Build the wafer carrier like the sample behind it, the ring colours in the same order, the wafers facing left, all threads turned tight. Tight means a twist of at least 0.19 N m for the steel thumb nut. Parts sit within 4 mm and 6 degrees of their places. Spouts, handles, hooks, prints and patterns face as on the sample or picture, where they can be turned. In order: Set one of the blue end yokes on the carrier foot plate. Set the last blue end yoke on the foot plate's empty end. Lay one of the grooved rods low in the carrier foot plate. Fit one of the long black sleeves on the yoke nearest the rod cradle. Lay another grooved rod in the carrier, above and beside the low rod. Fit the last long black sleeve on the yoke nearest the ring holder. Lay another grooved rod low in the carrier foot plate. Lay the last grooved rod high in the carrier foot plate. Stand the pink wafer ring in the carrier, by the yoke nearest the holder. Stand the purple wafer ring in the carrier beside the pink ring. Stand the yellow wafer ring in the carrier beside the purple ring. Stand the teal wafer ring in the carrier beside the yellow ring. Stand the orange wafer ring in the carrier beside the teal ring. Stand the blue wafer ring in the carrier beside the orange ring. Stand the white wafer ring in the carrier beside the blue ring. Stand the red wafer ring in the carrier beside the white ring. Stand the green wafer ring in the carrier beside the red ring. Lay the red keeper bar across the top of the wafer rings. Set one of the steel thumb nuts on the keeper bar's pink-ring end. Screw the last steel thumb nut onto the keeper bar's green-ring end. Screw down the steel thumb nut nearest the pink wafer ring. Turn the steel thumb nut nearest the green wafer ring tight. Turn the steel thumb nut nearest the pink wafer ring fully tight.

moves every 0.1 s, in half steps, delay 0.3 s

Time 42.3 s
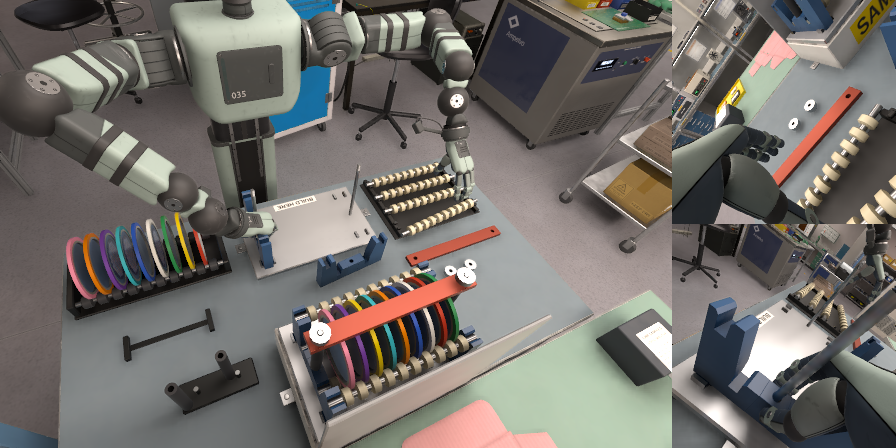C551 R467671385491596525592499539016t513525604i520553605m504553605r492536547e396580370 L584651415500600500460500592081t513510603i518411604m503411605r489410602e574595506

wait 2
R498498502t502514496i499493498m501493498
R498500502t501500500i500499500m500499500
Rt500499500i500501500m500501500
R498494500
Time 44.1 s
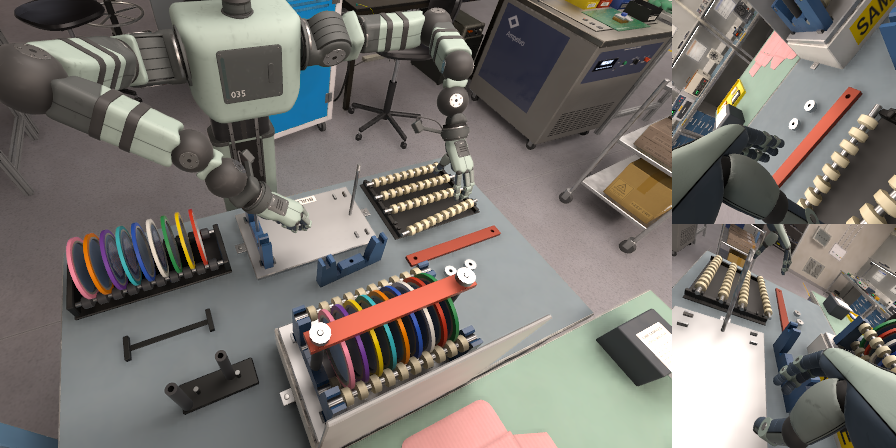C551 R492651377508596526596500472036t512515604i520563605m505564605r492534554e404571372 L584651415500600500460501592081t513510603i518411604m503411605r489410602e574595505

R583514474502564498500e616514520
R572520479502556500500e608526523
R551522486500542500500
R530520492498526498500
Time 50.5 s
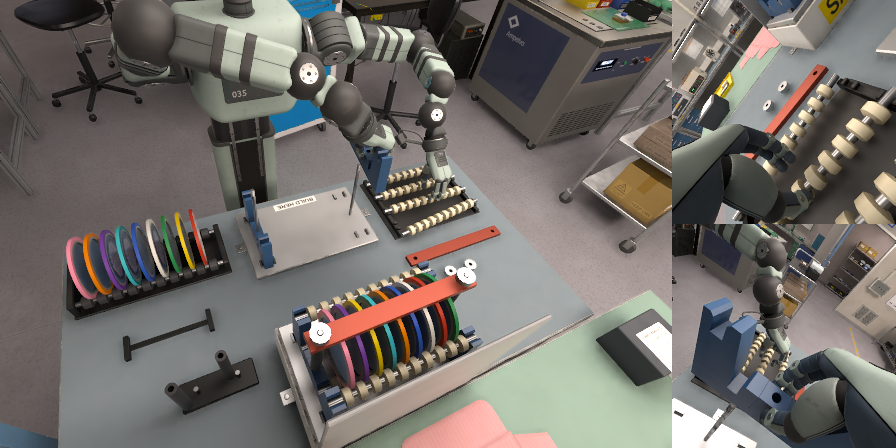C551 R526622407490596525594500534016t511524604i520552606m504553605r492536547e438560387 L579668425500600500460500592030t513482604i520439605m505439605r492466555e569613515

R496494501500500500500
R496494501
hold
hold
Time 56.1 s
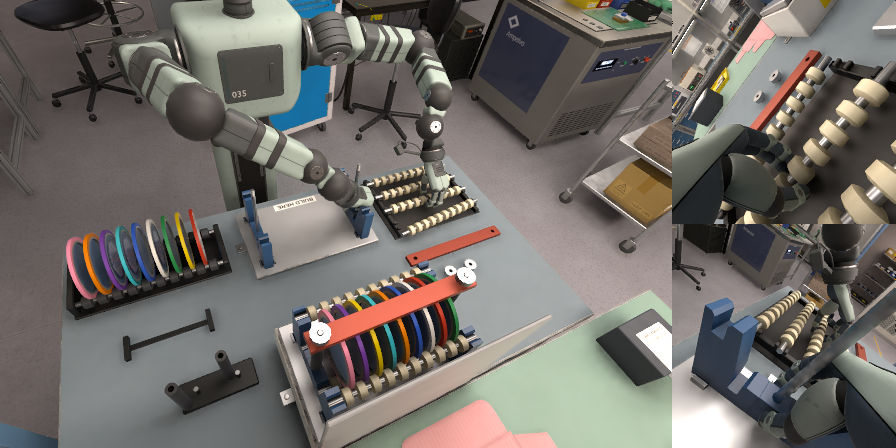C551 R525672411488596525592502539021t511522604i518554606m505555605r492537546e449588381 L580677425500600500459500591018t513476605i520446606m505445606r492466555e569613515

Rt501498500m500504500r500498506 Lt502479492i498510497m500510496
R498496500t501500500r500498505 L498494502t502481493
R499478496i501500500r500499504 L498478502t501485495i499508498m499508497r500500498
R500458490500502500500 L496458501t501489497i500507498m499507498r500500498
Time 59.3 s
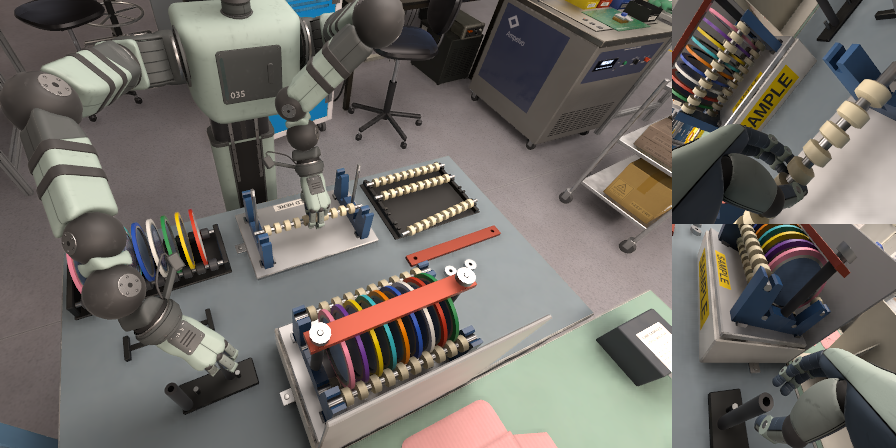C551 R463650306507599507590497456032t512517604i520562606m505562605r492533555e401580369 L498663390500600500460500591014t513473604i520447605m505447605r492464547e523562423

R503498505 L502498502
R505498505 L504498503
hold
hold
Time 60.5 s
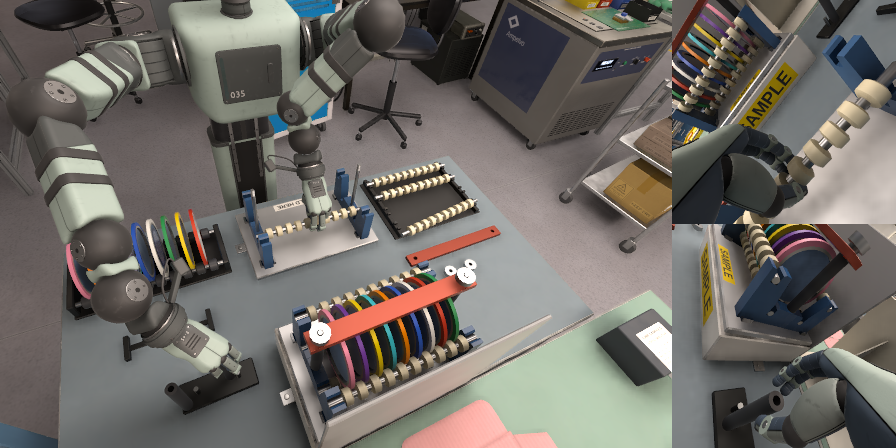C551 R464657306506600508590498456032t512517604i520562606m505562605r492533555e402583369 L500667389500600499459501591014t513473604i520447605m505447605r492464547e524564422

L500522502
L502520502
L501514504
L501506504
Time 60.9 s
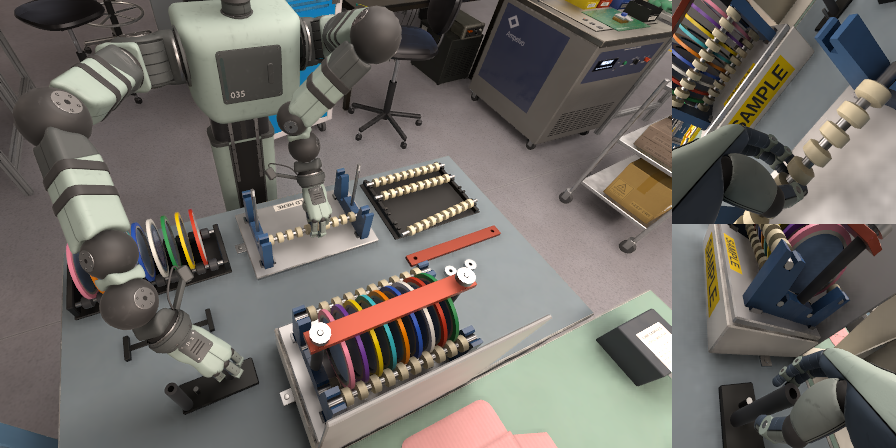C551 R464660306506600507590498456032t512517604i520562606m505562605r492533555e402585368 L500672388500600500458500591014t513473604i520447605m505447605r492464547e523568420

hold
hold
hold
hold
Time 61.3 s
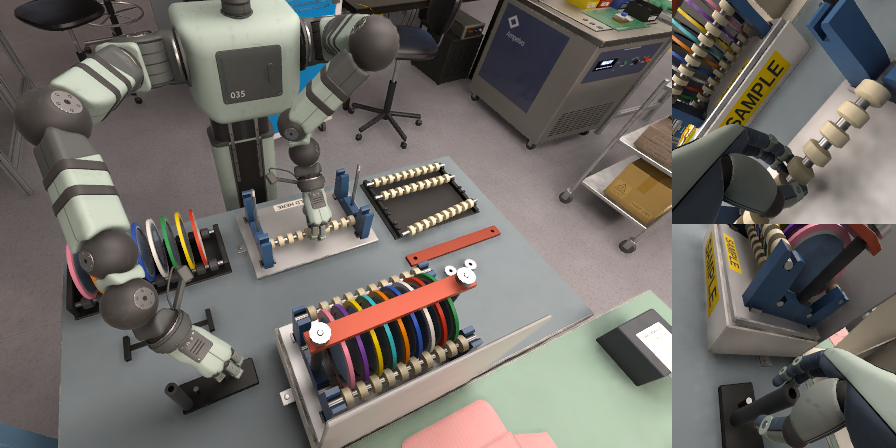C551 R464660306506600507590498456032t512517604i520562606m505562605r492533555e402585368 L500674388500600499458501591014t513473604i520447605m505447605r492464547e522570419

hold
L499498504
R499496504
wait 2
R501498504
Rt500502500i500496499m500498500 Lt502487496i498507498m500507497
Rt500505500i500493499m500495500 L499500504t501495499i499502499m500502499
R501500504i500494500m500495500 Lt500501500i501500500m500499500
Rt500505500i500496500m500495500 Li501500500
Rt500504500i500495500m500495500 L499500504t500501500i500499500
Rt500504500i500495500m500495500 Lt500501500m500499500
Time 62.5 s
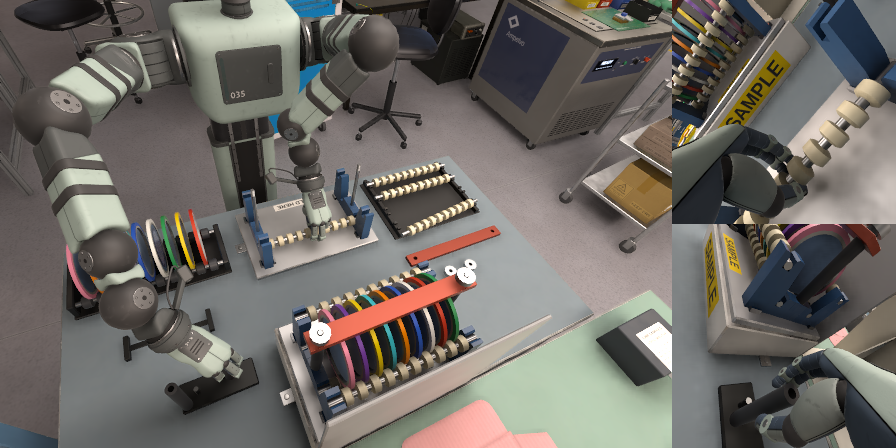C551 R464660306506600507590498456024t512521604i520556605m505558605r492533555e402585368 L500674388500600499458501591016t513474604i520446605m505445605r492464547e522570419

Rt500504500i500495500m500495500 Lt500503500i500497500m500497500
Rt500500499m500495500 Lt500508500i500494500m500494500r500501502
Rt500499500i500500499m500494500 Lt500509500r500501504
Rt501505499i500498499m500499499 Lt500505500m500497500r500501505
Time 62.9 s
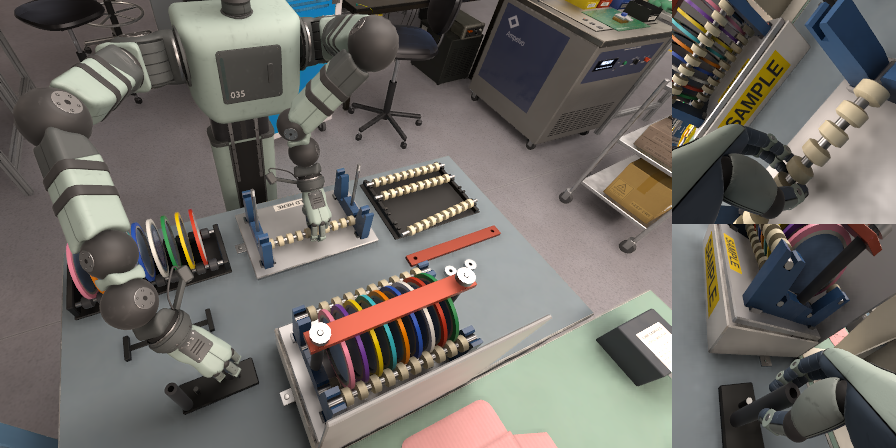C551 R464660306506600507590498456016t513524605i520552606m505552605r492533555e402585368 L500674388500600500458501591018t513475604i520444605m505444605r492464547e522570418

Rt501512498i499495499m500498498r500501498 Lr500501505
R499496504t501511497i499496499m500500498r500500497 L502496502r500501504
R499478504i499495499m500497499 L506482503
R501458506i499494498m500496498r500500498 L514464504
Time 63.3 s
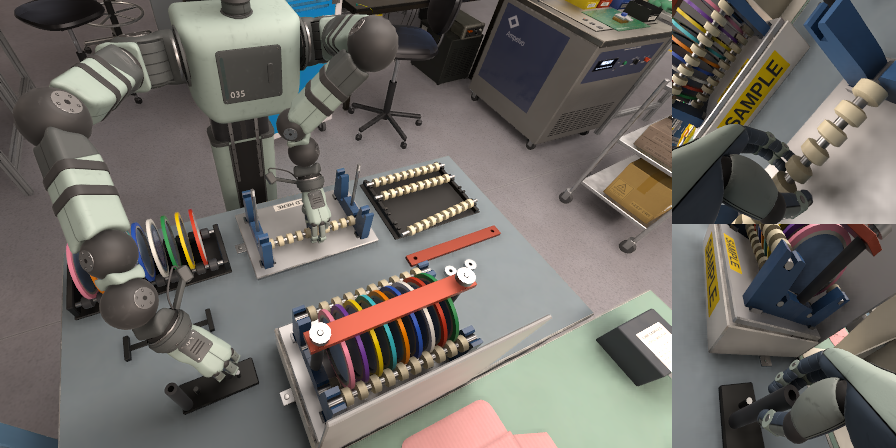C551 R464660306506600507590498456014t513524605i520550605m505550606r492534555e402585368 L500674388500600500458500591031t512483604i520439605m505439605r492466552e522570418

R509442520t500509498r500500498e491470509 L531448509
R518438539r500500498e484462512 L551438512500498500500
R532436566500498500500r500500498 L574432516500496500500e586454572
R543438586t501510497r500500498 L590432518e601460591
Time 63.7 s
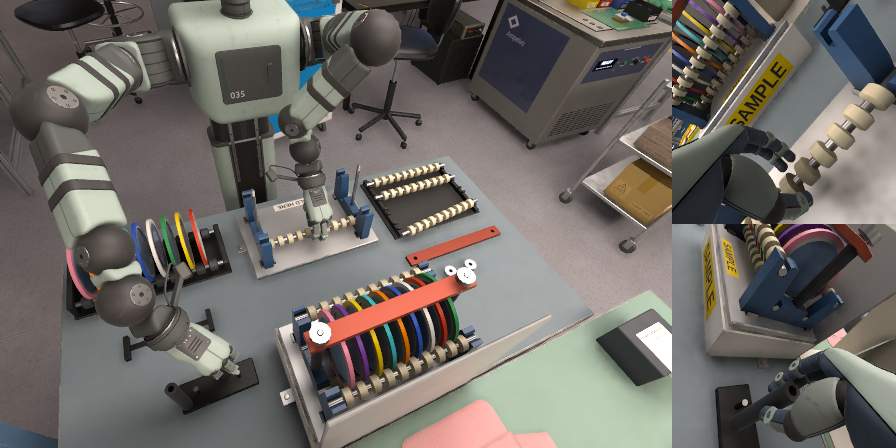C551 R464654306506600507590498456012t513526604i520551606m505550605r492534552e401581369 L502669388500600500459501591032t512483604i520439605m505439605r492467555e526565423

R551442601500498500500t501511497i499494498r500500498 L598438521500496500500e603472603
R554442606500498500500t501512496i499493497m499495498r500501498 L600446522
R553446605500498500500t502512496 L604470522500496500500
R554446606500496500500r500501499 L606492522
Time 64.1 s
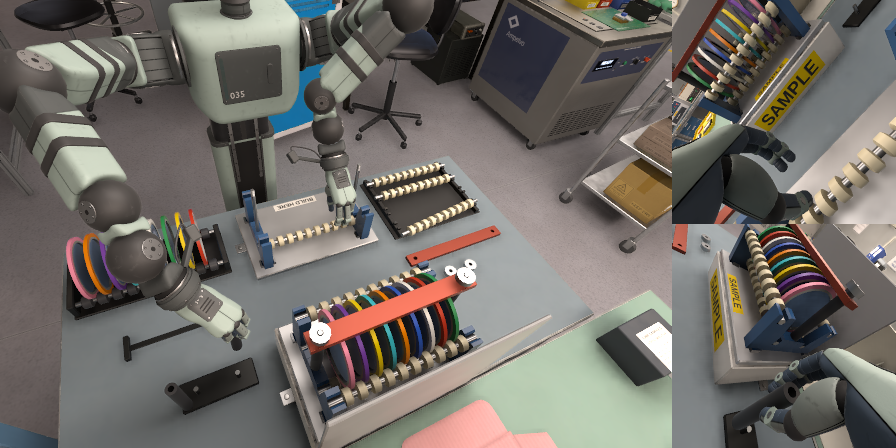C551 R471641321506600507590497457012t512526604i520550605m506550605r492534550e396569374 L518655391500600499457501590032t512483604i520439605m505439605r492467555e545556441

R556452606r500501499 L611514525500496500500
R561454605502498500500t501512497i498493498 L613528526
R565458605502496500500 L613534530500496498500
R565460605 L611534529500496498500e548570584
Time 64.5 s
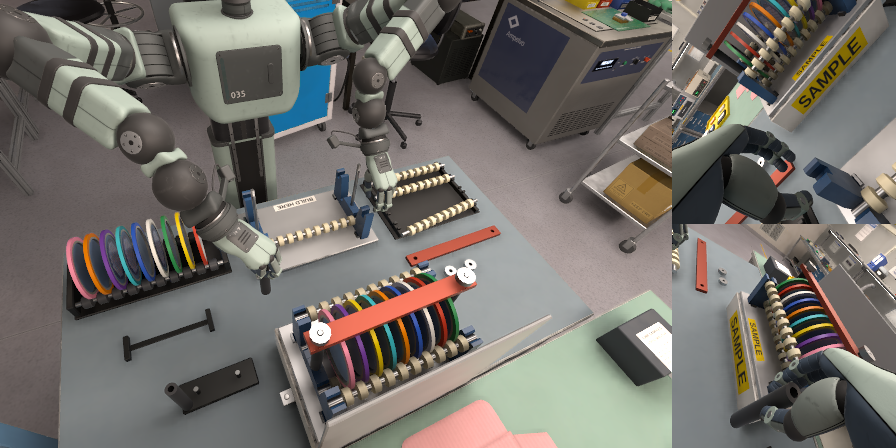C551 R482630343506600507591497458011t513526604i520550605m505550605r492535548e396559379 L540650396500600499454501589032t512483604i520439605m505439605r492467555e563561464

R565462605500496500500 L609536529
R565462605 L606540533500498500500
R565462605e562472532 L596540531500496500500
R565462603500498498500 L583540529
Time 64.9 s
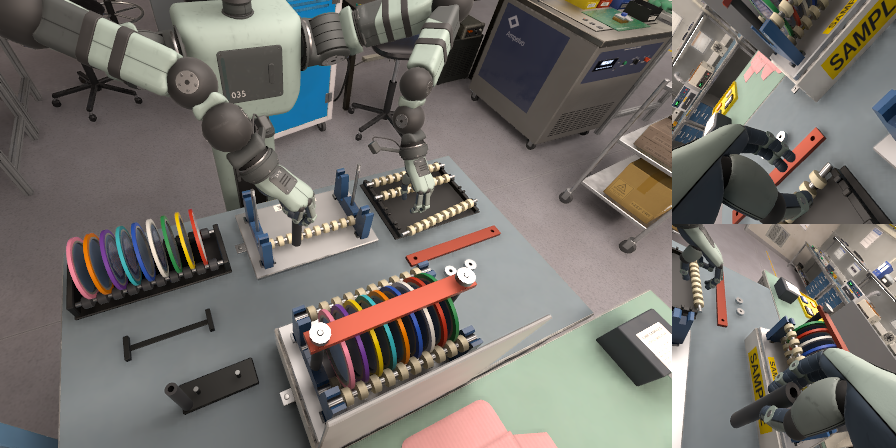C551 R495622366505600508592498460012t513526604i520550605m504550605r492536547e406550385 L565657402500600500452500587032t512483604i520439605m505439605r492467555e573575483

R565464603500496498500 L557536521500498498500
R563464601 L534528513
R560470596500498500500 L513514508
R553478587 L501502504
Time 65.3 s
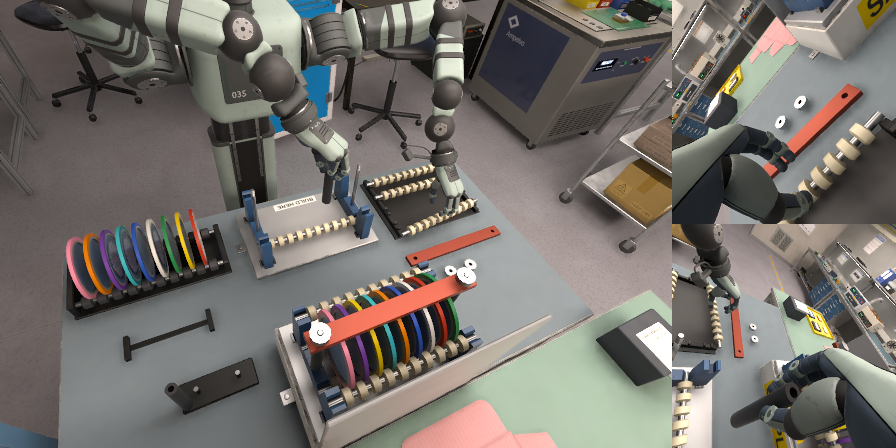C551 R510614388505600508592498462012t513526604i520550605m504550605r492536547e419544393 L585666409500600500450500586032t512483604i520439605m505439605r492467555e575585492

R539490565500498500500
R522502540
R508504515t500511496i499492497r500501500
R499502504
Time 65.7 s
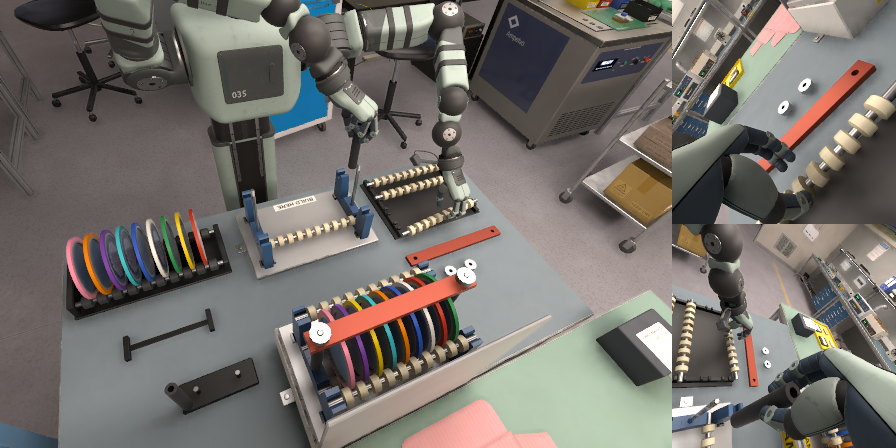C551 R522609408504600507593499463011t513526604i520550605m504550605r492536547e431540404 L588669410500600500450500586032t512483604i520439605m505439605r492467555e576586493

hold
hold
hold
R498498502
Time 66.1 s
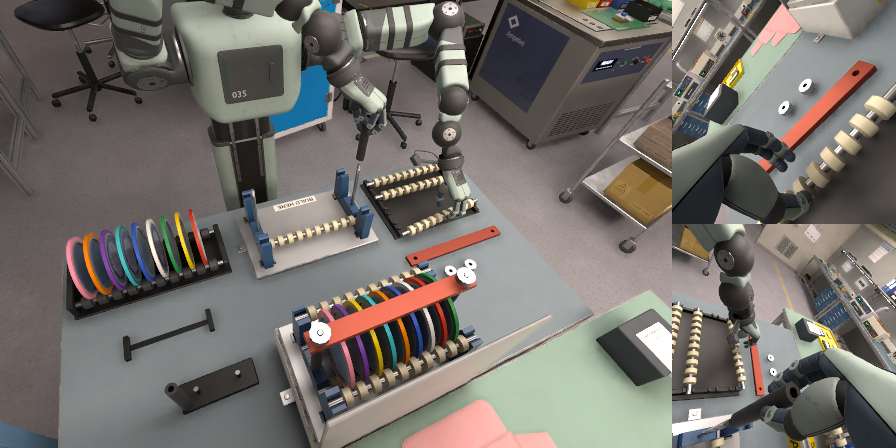C551 R525610411504600508593499463011t512526604i520550605m504550605r492536547e433540405 L588669409500600500450500586032t512483604i520439605m505439605r492467555e576586493

L496498499
L494498499
hold
hold
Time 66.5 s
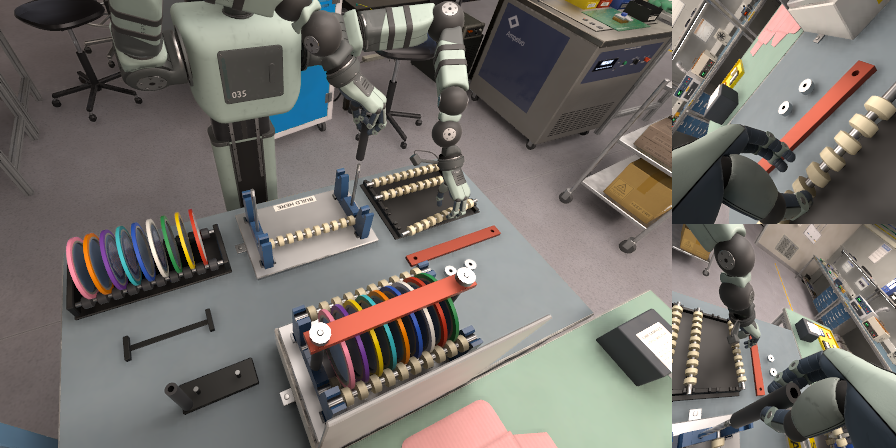C551 R525610411504600508593499463011t512526604i520549605m505550605r492536547e433540405 L588669410500600500449500586032t512483604i520439605m505439605r492467555e576586493

hold
R496502501500500498500
R496506501
R496510501500500498500
R496514501
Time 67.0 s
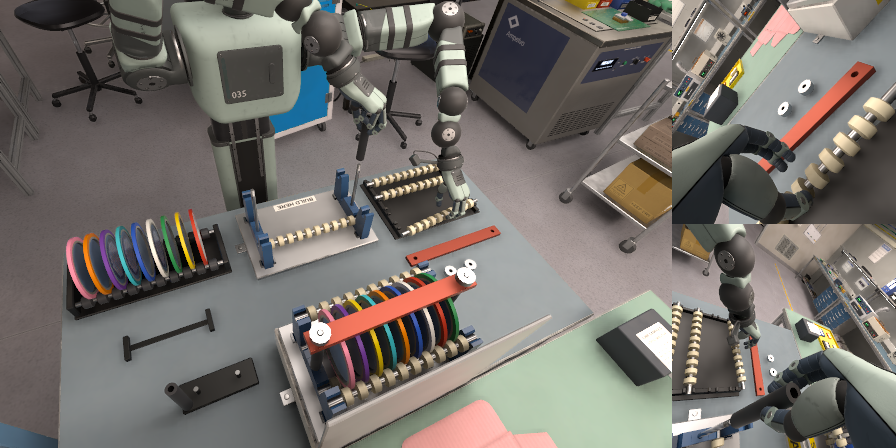C551 R525610411505600508593499463011t512526604i520549605m505550605r492536547e433541405 L588669409500600500449500586032t512483604i520439605m505439605r492467555e576586492

R496514501500500498500
R498514502
R498512502
R498512502
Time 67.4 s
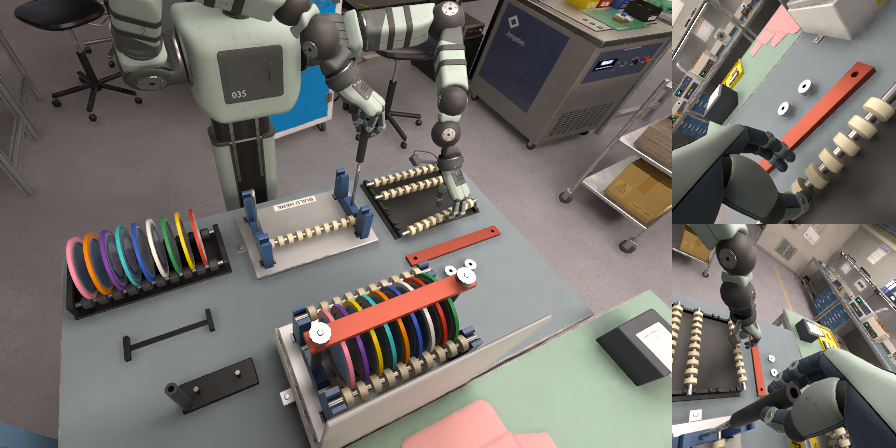C551 R524612411506600508593498464011t512526604i520549605m505550605r492536547e433541404 L588669409500600500449500586032t512483604i520439605m505439605r492467555e576586492

R496510501
R496506501
R496502501
hold
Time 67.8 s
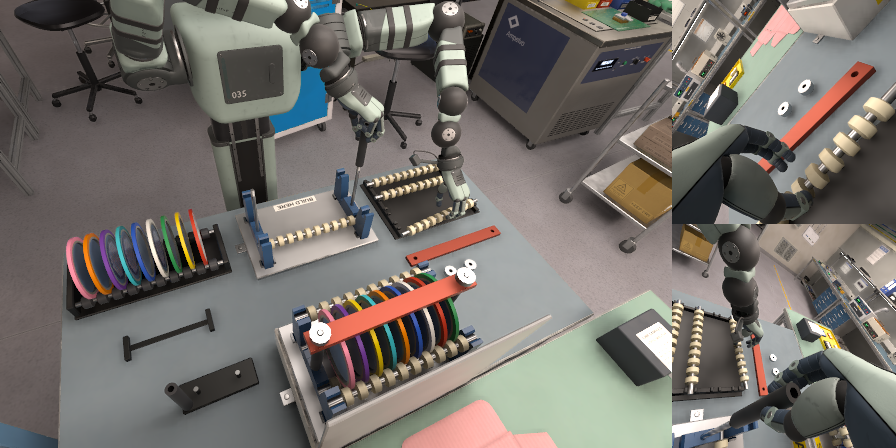C551 R525615411506599508593497463011t512526604i520549605m505550605r492536547e434542403 L588669409500600500450500586032t512483604i520439605m505439605r492467555e576586492

Ri498492497m501496499
hold
hold
hold
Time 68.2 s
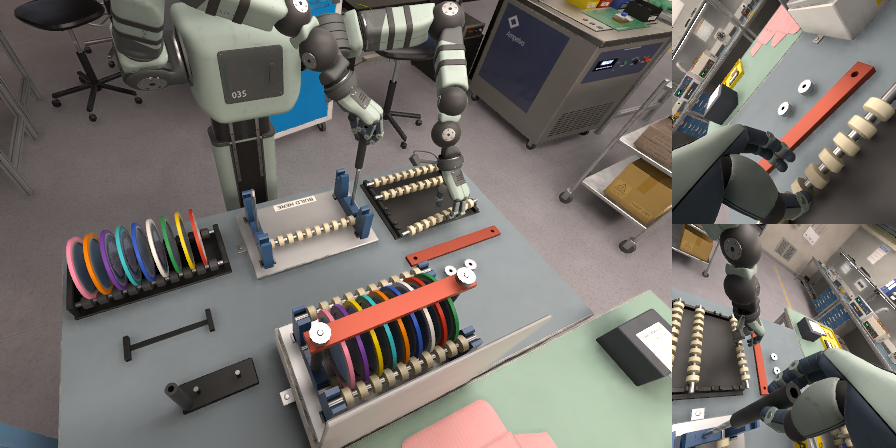C551 R524616411506599508593497463011t512526604i520549605m505550605r492536547e434542403 L588669409500600500449500586032t512483604i520439605m505439605r492467555e576586492

R496498499
R494500499
hold
hold
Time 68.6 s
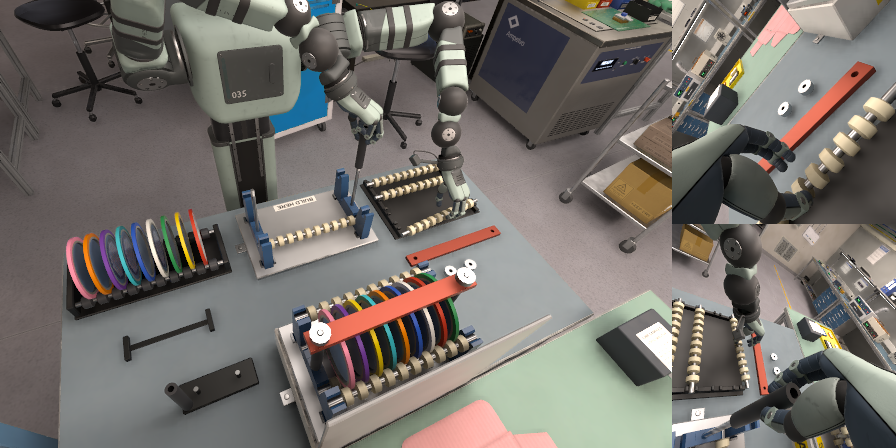C551 R524616411506599508593497463012t512526604i520549605m506551605r492536547e434542403 L588669409500600500449500586032t512483604i520439605m505439605r492467555e576586492

hold
R498500502 L498506502
R498502502498500502500t502512497 L498514500
R500506502 L500522500
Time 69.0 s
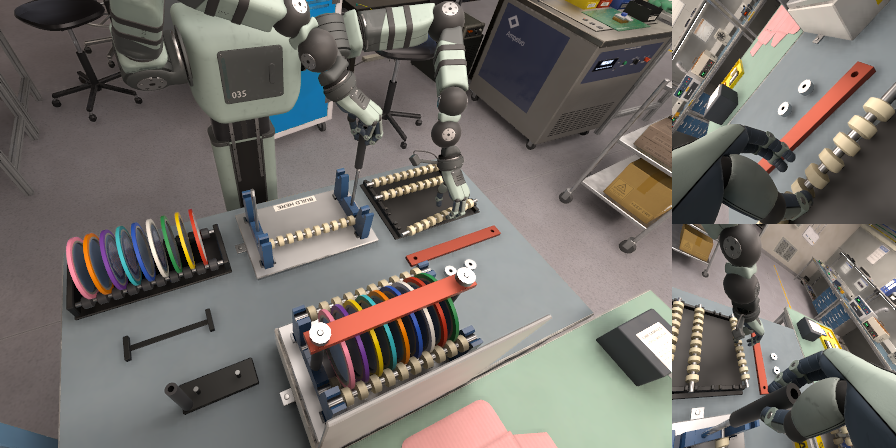C551 R524616411506599508593497463012t512526604i520549605m506551605r492536547e434543402 L588669409500600500450500586032t512483604i520439605m505439605r492467555e576586492

R500510502498500502500 L500526502
R498520502e515512492 L498524502
R498530502498500500500t502510497 L498516502
R496546501t502508498i498494498m500497499 L498508500
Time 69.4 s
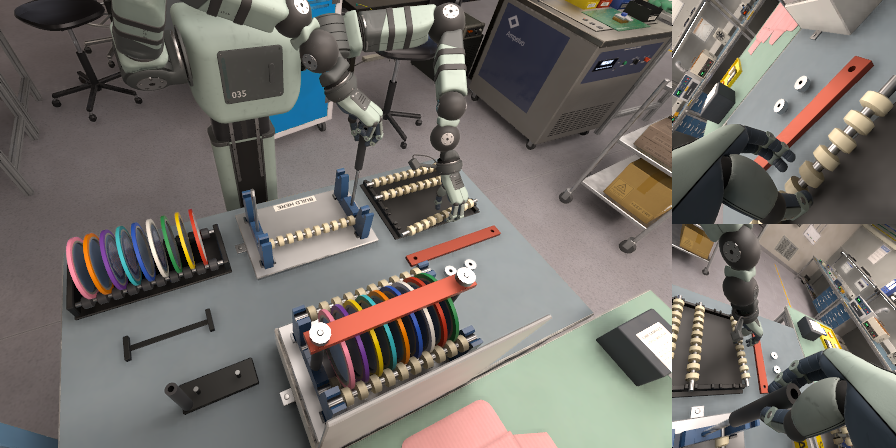C551 R525618411505600507593498464012t512526604i520549605m506551606r492536547e435543403 L588674409500600500450500586032t512483604i520439605m505439605r492467555e576587490

R496558501
R498566502 L498498502
R498570502
R496568501
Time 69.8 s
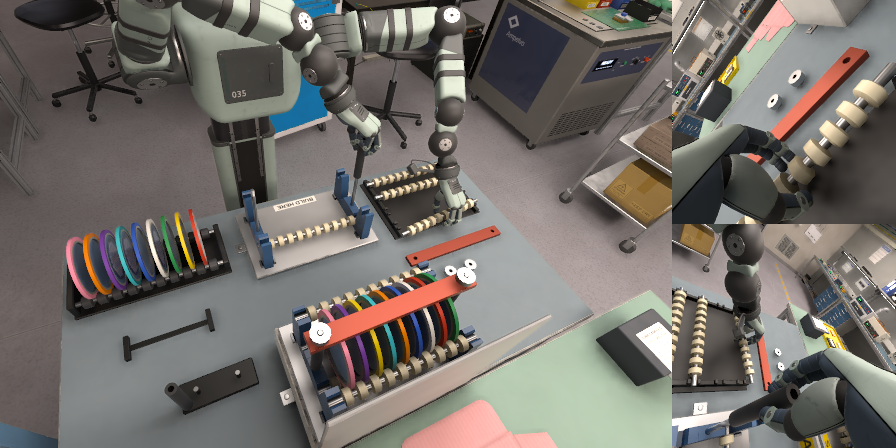C551 R525627411505600506593497463012t513525604i520550605m506550605r492536547e439546401 L588676409500600500450500586032t512483604i520439605m505439605r492467555e576587489

R496564501
R498554502
R498542502
R498528502
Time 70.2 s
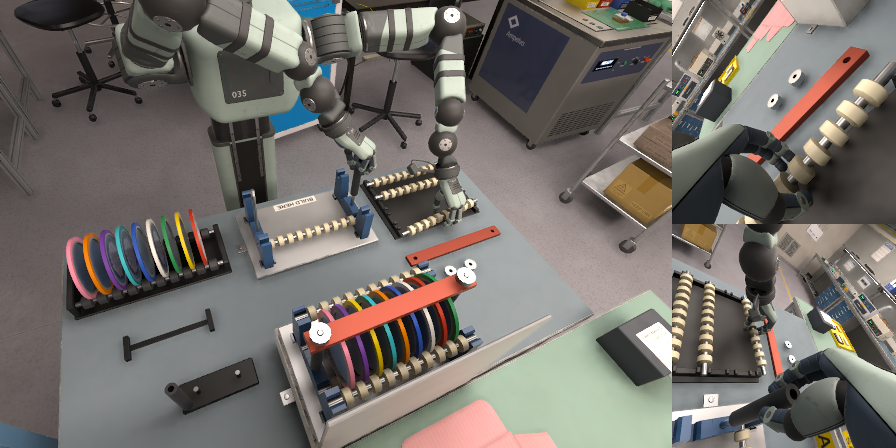C551 R525642411505600506593497463012t513525604i519550605m506550605r492536547e445553398 L588676409500600500450500586032t512483604i520439605m505439605r492467555e576587489

R498516502
hold
hold
Rt500509498m500498499
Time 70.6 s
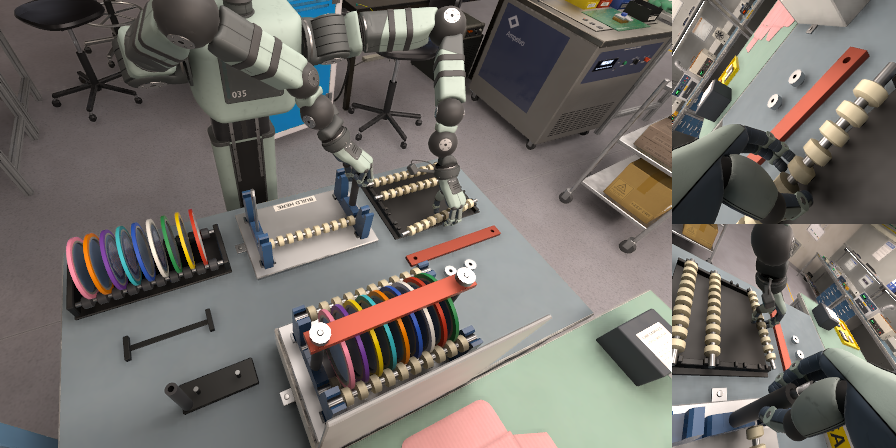C551 R525649411505600506593497464012t513525604i519550605m506550605r492536547e448557397 L588676409500600500450500586032t512483604i520439605m505439605r492467555e576587489

hold
Rt500506498i500495498 Li500501500m500502500
R496500501t500502500i500498500m500499500 Lt500496500i500504500m500505500
Rt501500500i500501500m500501500 L498500502
Rt500499500 Li500504500m500505500
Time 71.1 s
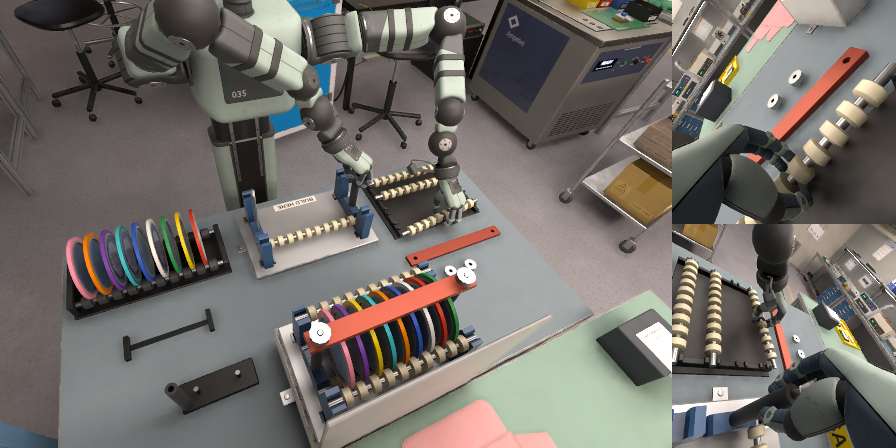C551 R525649411505600506593497464012t513525605i519550605m506550605r492536547e448557397 L588676409500600500450500586032t512483604i520439605m505439605r492467555e576587489

R498502500i499501500m500501500 Lt500497501i500504500m500505500
Rt500499500i499501500m500501500 Li500504500m500505500
R498500502t500497500i500503500m500504500 Lt500497500i500504500m500500499
Rt500493500i500508500m500510500r500499502 L496498501t500495500i499500500m500499499
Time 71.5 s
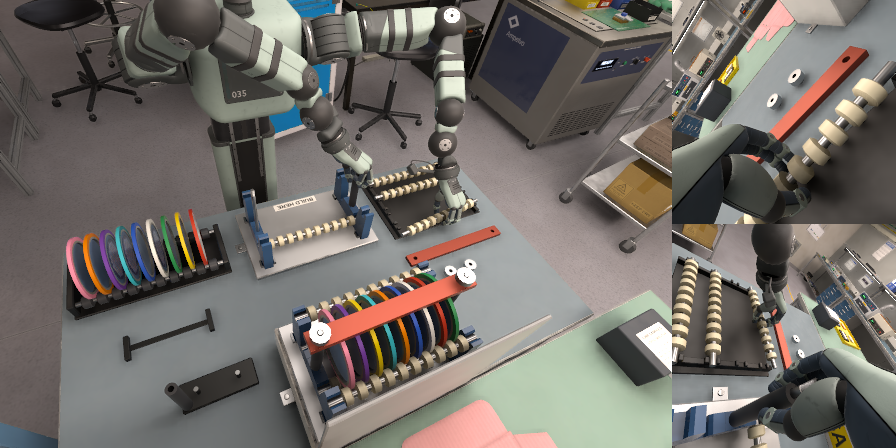C551 R525649411505600506593497463015t513524605i520551605m506551605r492536547e448557397 L588677409500600500450500586023t513479604i520443605m505444605r492467555e576587489

Rt500493500i500509500m500510500r500499504 Lt500497500
Rt500496500i500507500m500506500r500499504 Lt500493498i499504499m500506499
Rr500499505 Lt501489497i499509498m500509498r500500498
Rr500499504 Lt501487496i499510498m500510497
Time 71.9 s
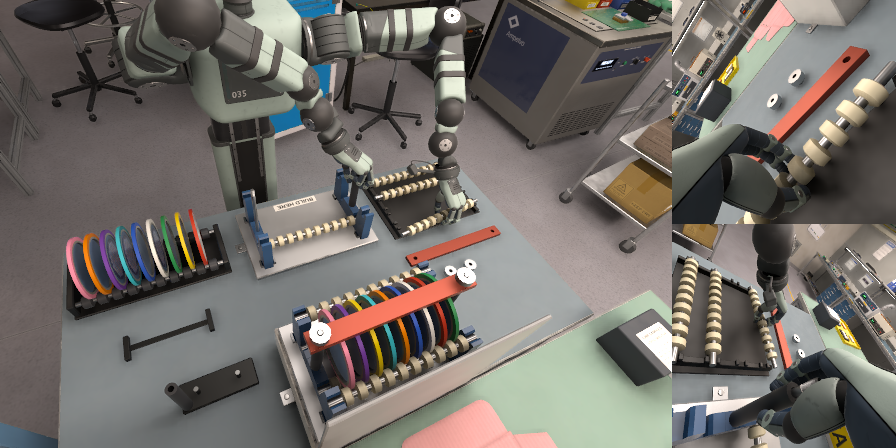C551 R525649411505600506593497463026t513519605i519557605m506558605r492536548e449557397 L588677409500600500450500586019t513476605i520445605m505444605r492467555e576587489

R494486497r500499503 L498484502t501487496r500500497
R489472492500502500500r500499502 L495466503t501486496m499509497
R476464474500506500500e468486485 L483448495t501485495r500500498
R461468453500510500500 L466438487500502500500t501486495m500508497r500500498
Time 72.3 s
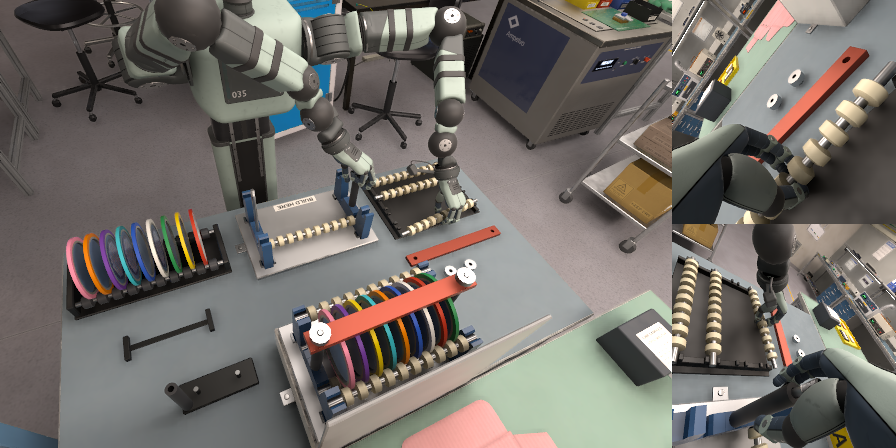C551 R525649411505600506593497464033t513516605i519562605m506562605r492534554e448557397 L588677409500600500450500586015t513475604i520447605m505447605r492467553e576587489

R447478427500514500500 L445434475t501484494i499508497r500500498
R435488409500516500500 L424436466500504500500t501482494i499509497m500509496r500500498
R428494400500518500500 L411440460500504500500t502480493i499510497m499510496r500499498e485448443
R426494400500520500500 L403446459500504500500m499511495e478444432
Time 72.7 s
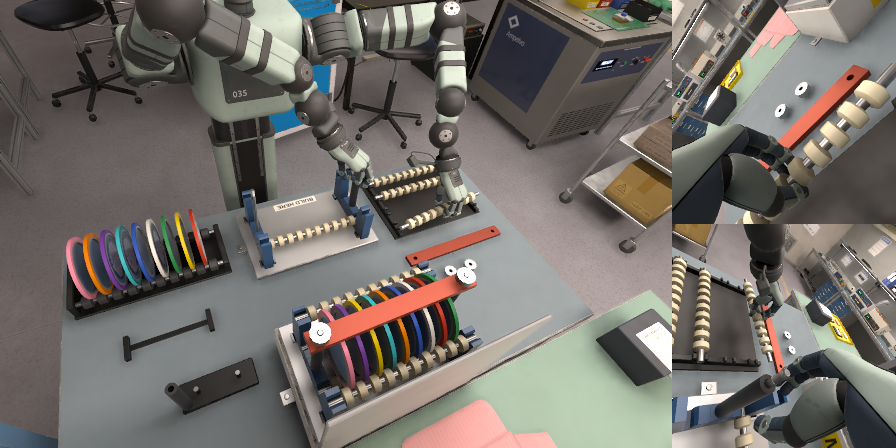C551 R518642401506600506590497457033t513516605i519562605m506562605r492534555e438553393 L582664407500600499450500587015t513475604i520448605m506447605r492466550e575582489

R428496400500520500500 L397456462500504500500r500499499e470444420
R428498400500520500500 L392466463500504500500r500499499
R428500400500520500500 L388476462500504500500
R428502400500520500500 L387482460500504500500
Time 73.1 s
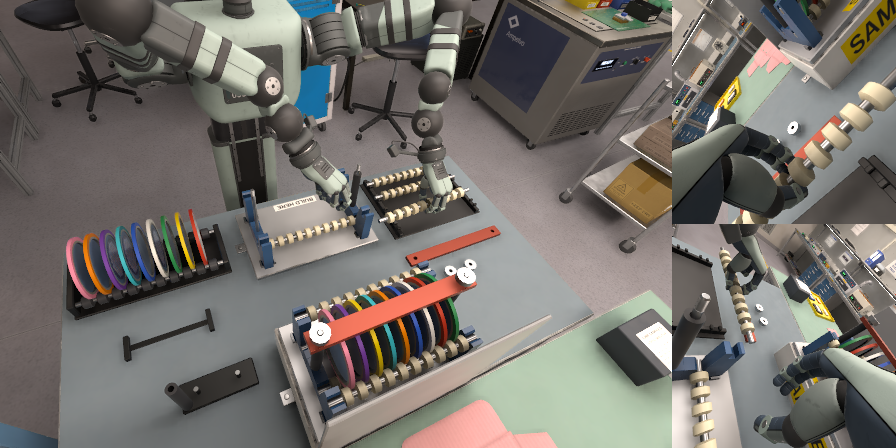C551 R505641382507600505584497446033t513516605i519562605m506562605r492534555e422553385 L565654399500600499453501588014t512474604i520448605m506448605r492466548e570570475

R429504398500520500500 L384484462500504502500
R429504398500520500500 L384486466500504502500e425472407
R430504400500518500500 L383488470500504500500e420478415
R430504400500518498500 L384492476500504500500
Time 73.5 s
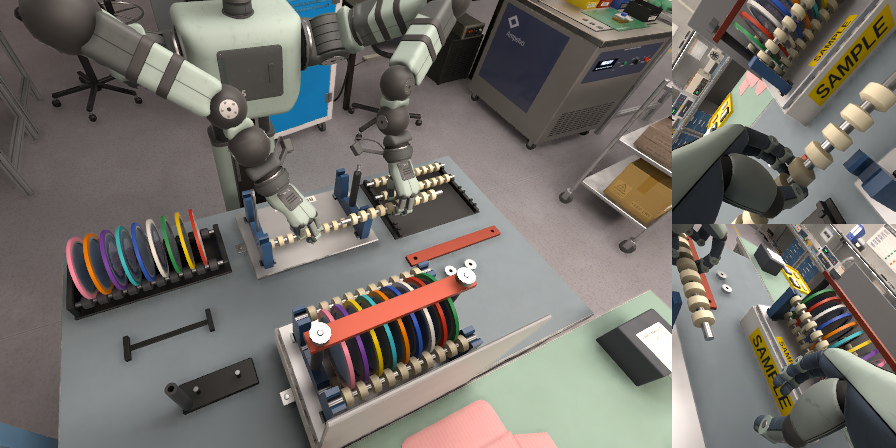C551 R491642360507600505576498435033t513516605i519562605m506562605r492534555e409556381 L541650390500600500456501590014t512475604i520449605m506448605r492465548e558559455

R430504400500520498500 L392496481500504500500
R430504400498520500500e472528486 L403502487500504502500
R430506402498520500500e478532484 L429510491
R430508402500520500500e486532484 L456514495498502500500
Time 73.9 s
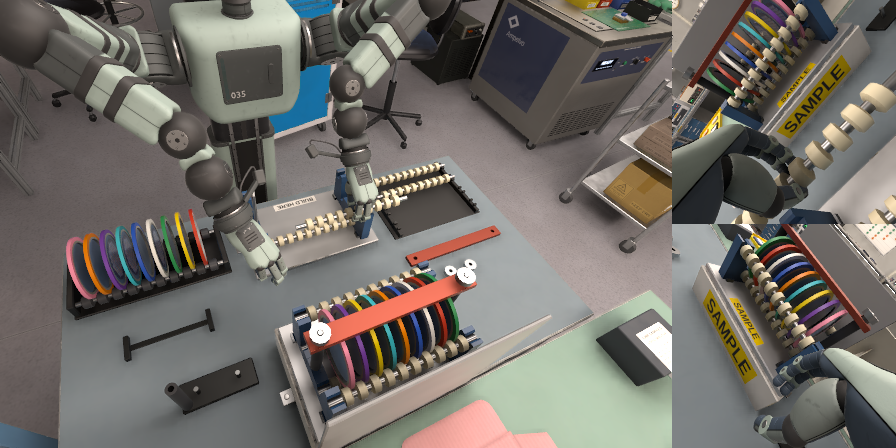C551 R477643337509599504566497425033t513516605i519562605m506562605r492534555e399561378 L517649383500600500458500591014t512475604i520449605m506448605r492465548e540554438

R432508402500520500500e497532483 L480510499
R434508405500520502500e505534483
R435512411500518502500
R442512420500516500500
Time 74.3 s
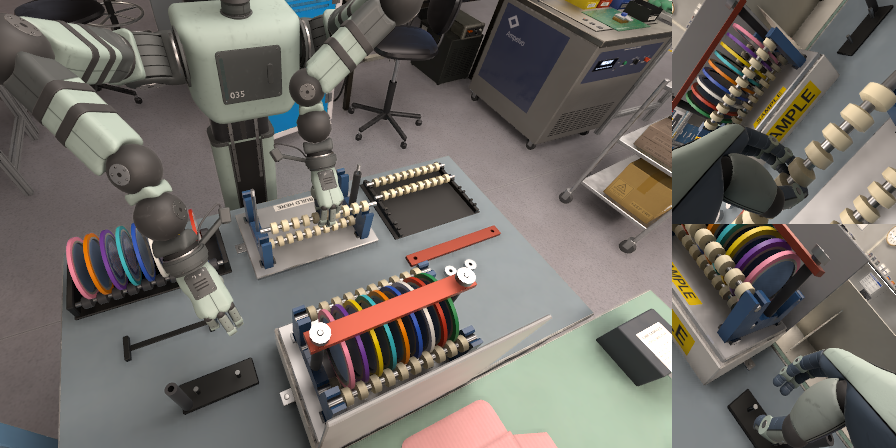C551 R462645315510599503554497416033t513516605i519562605m506562605r492534555e395567375 L503651381500600499460501592014t512475604i520449605m506448605r492465548e530555431

R457516441498514500500
R471518463498508500500
R486512484500504500500
hold
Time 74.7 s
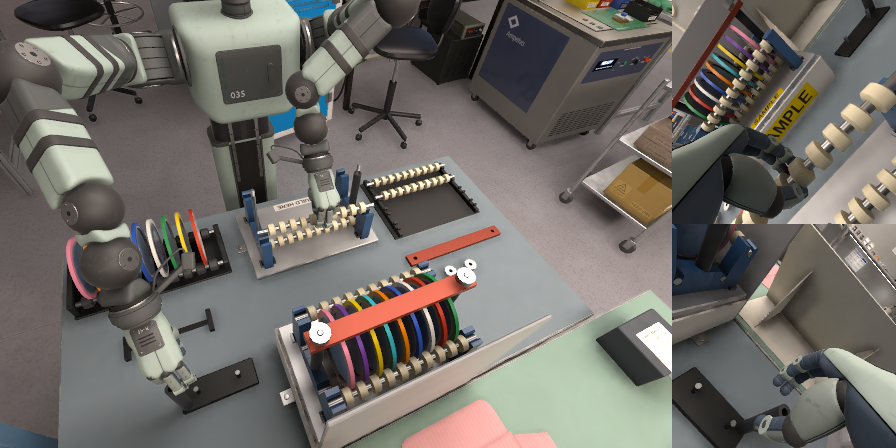C551 R449648296510599503543498410033t513516605i519562605m506562605r492534555e397574372 L503651381500600499460501592014t512475604i520449605m506448605r492465548e530555431

Lt504480493r500499499
hold
hold
hold
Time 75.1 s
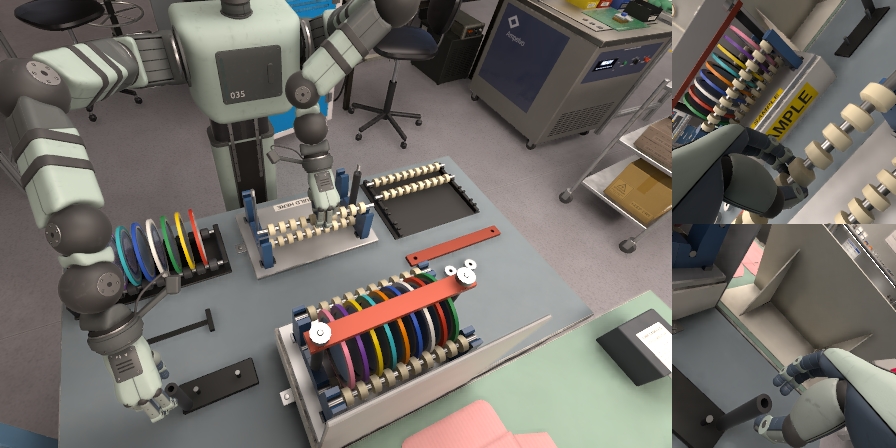C551 R446650292510599502540498408033t513516605i519562605m506562605r492534555e398576371 L503651381500600499460501592014t512475604i520449605m506448605r492465547e530555431

R501498504
R505498505 L503500505
hold
hold
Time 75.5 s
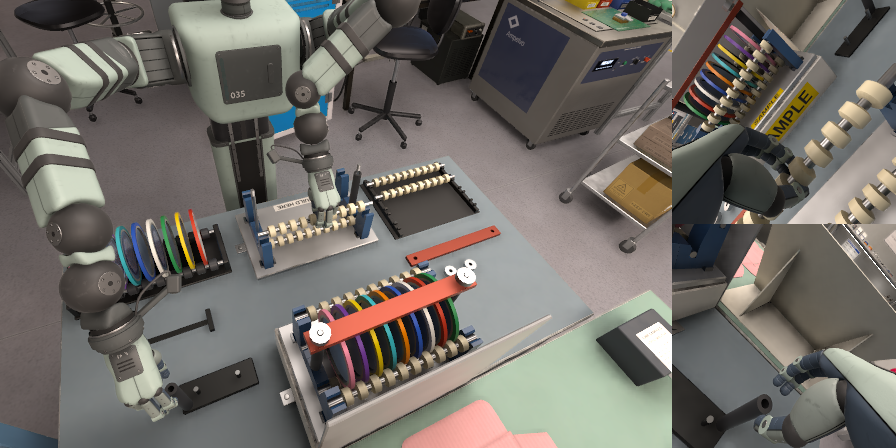C551 R446650292510599502540498408033t513516605i519562605m506562605r492534555e398576371 L503651381500600499460501592014t513475604i520448605m506448605r492464547e530555431

hold
hold
R499508504 L502502500500500502500
R499520504 L502508500500498502500
R501530504498500502500 L504516501500498502500
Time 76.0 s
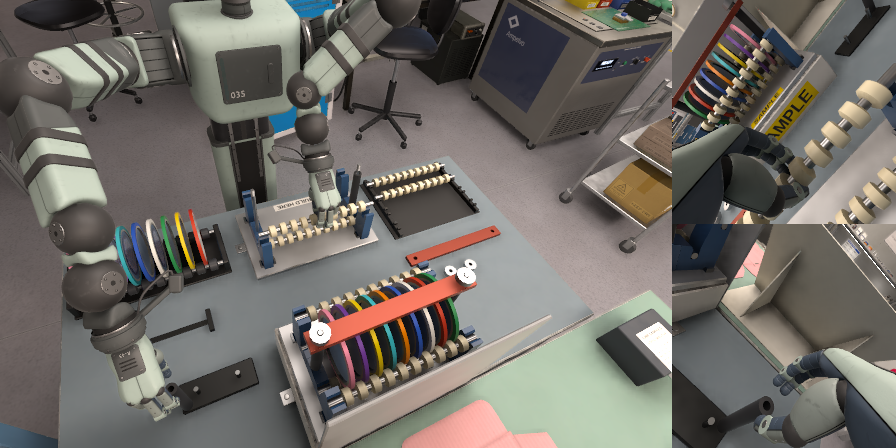C551 R447650292510599502540498408033t513516605i519562605m506562605r492534555e398576371 L503652381500600499460501592014t513475604i520448605m506448605r492464547e530556431

R501536504 L502520502
R501532504 L502522502500500502500
R499526504 L500520502
L501518504
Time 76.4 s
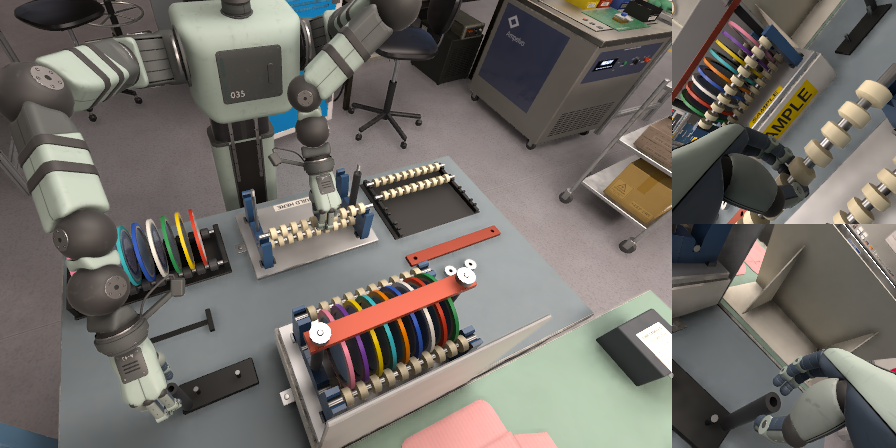C551 R447655292509600501540498408033t513516605i519562605m506562605r492534555e398579370 L503654380499600499459500591014t514475604i520448605m506448605r492464547e531558429

R501502504 L501514504t501480493i498509496m499509496
hold
L500502502
hold
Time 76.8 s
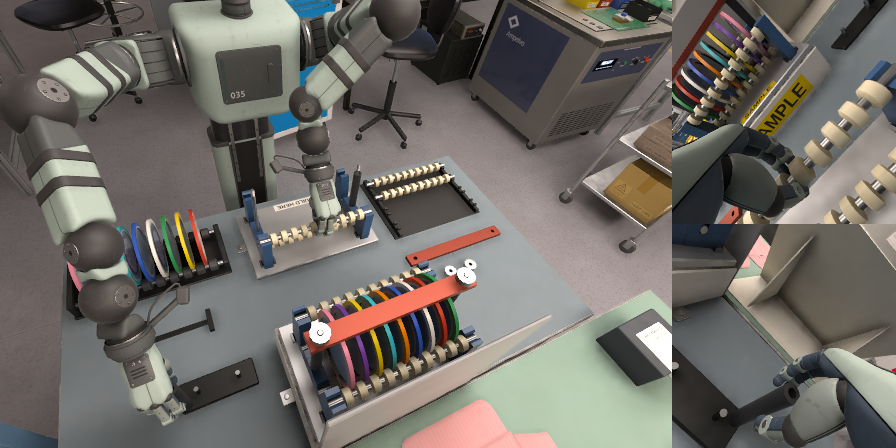C551 R447660292509600501540497409033t513516605i519562605m506562605r492534555e399581369 L503659380498600499459500591014t513475604i520448605m506448605r492464547e531561427

hold
R500500502t500503500i500498500m500498500 Lt501485495i499507498m500507497
Rt500506500i500495500m500495500 L501500504t500495499i500502499m500502499
Rm500495500 Lt500501500i500499500m500499500
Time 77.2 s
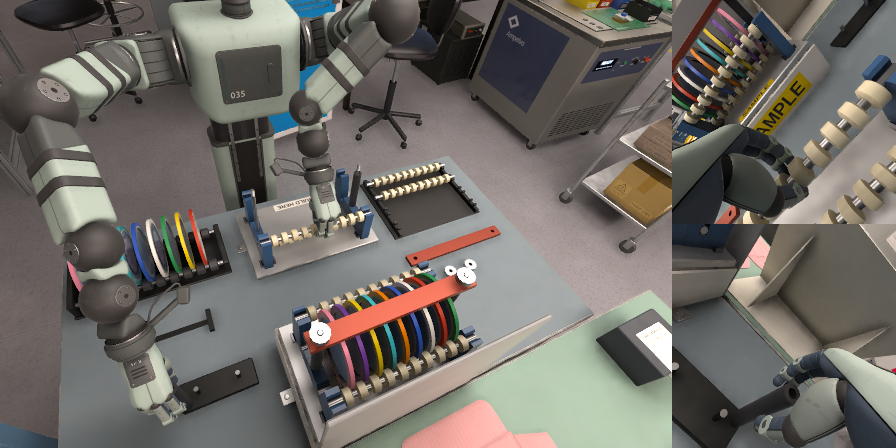C551 R447660292509600501540497409033t513516605i519562605m506562605r492534555e399581369 L503660380498600499459500591014t513474604i520448605m505448605r492464547e530561427

R501498504t500505500i500495500m500495500
Rt500505500i500495500m500495500
Rt500505500i500495500m500495500 Lt500500499i500499500m500499500
Rt500505500i500495500m500494500 Lt500502500i500497500m500497500
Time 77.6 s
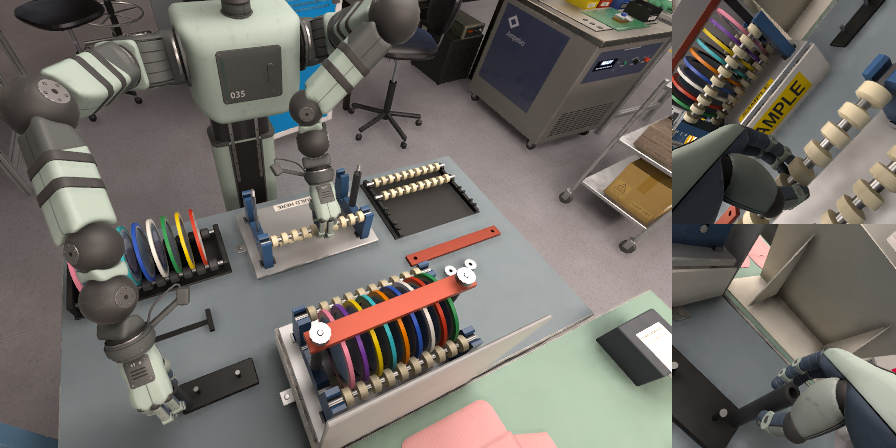C551 R447660292509600501540497409020t513523605i519556605m506556605r492534555e399581369 L503660380498600499459500591018t513477605i520447605m505446605r492464547e530561427

Rt500501500i500495500m500494500 Lt500507500i500493500m500492500r500501502
Rt500504499i500499500m500498499 Lt500508500r500501504
Rt501510497i500498499m499498498r500500498 Lm500496500r500501504
R500494502t501516495i499496498m499496497 L500496502t500501500r500501505
